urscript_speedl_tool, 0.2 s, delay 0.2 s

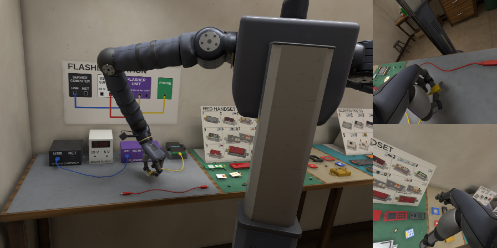R 500 225 1204, 0 100 0, 18 0 98, 96, tips 15 -12 123, 21 106 124, 4 106 125, -13 107 122, -28 104 102. L -99 510 994, 0 100 1, -83 0 56, 4, tips 18 -33 107, 18 -59 108, 7 -45 63, -10 -43 56, -22 -42 51. Base. Camera 1341, 2 27 96, 100 -8 0

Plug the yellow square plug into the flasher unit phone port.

speedl(in_tool([0.000, 0.000, 0.000, 0.00, 0.00, 0.00]), a=5) # right
rq_move(0) # right
set_thumb([0.000, 0.000, 0.000]) # right
set_index([0.000, 0.000, 0.000]) # right
set_middle([0.000, 0.000, 0.000]) # right
set_ring([0.000, 0.000, 0.000]) # right
set_little([0.000, 0.000, 0.000]) # right
speedl(in_tool([-0.016, 0.024, -0.004, -0.03, 0.02, 0.66]), a=5) # left
rq_move(255) # left
set_thumb([0.000, 0.000, 0.000]) # left
set_index([0.000, 0.000, 0.000]) # left
set_middle([0.000, 0.000, 0.000]) # left
set_ring([0.000, 0.000, 0.000]) # left
set_little([0.000, 0.000, 0.000]) # left
set_base([0.000, 0.000, 0.00])
